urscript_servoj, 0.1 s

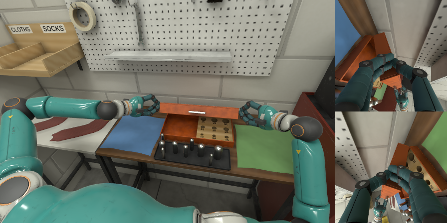R joints 42 55 38 116 -98 77 -12, 560 -357 153, 78 51 -36, -30 -20 -93, 0, tips 0 -6 144, 12 2 146, -12 4 146. L joints 124 73 -82 128 -146 45 78, 583 11 152, 73 -58 -37, 29 -23 93, 0, tips 0 7 144, 12 -2 146, -12 -5 146. Torso joints 318. Base. Camera -34 -179 596, 77 18 -61, 17 -98 -7
servoj([0.7373, 0.9603, 0.6569, 2.0243, -1.7169, 1.3386, -0.2129]) # right
rq_move(255) # right
set_thumb([0.000, -0.006, 0.144]) # right
set_index([0.012, 0.002, 0.146]) # right
set_middle([-0.012, 0.004, 0.146]) # right
servoj([2.1626, 1.2662, -1.4311, 2.2337, -2.5569, 0.7774, 1.3651]) # left
rq_move(255) # left
set_thumb([0.000, 0.007, 0.144]) # left
set_index([0.012, -0.002, 0.146]) # left
set_middle([-0.012, -0.005, 0.146]) # left
set_torso([0.318])
set_base([0.000, 0.000, 0.0000])

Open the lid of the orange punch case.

servoj([0.8094, 0.9900, 0.6068, 1.9608, -1.7144, 1.3207, -0.2200]) # right
set_middle([-0.012, 0.002, 0.146]) # right
servoj([2.1823, 1.2521, -1.4221, 2.1627, -2.5188, 0.7281, 1.3190]) # left
set_thumb([0.000, 0.006, 0.144]) # left
set_index([0.012, -0.001, 0.146]) # left
set_middle([-0.012, -0.002, 0.146]) # left
